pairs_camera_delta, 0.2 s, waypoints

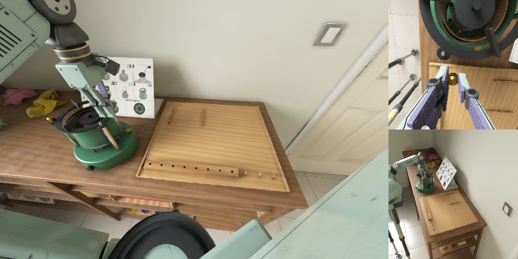R -264 -61 418, 1 69 72, 2 -72 69, 15. Base. Head -28 46. Camera 507, 0 -69 -72

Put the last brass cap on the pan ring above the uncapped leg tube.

position x=-32 y=+5 z=-15 rotation rx=-0.1 ry=-0.8 rz=+0.0 grip=-7 | base forward=+0 left=+0 turn_left=+0.0
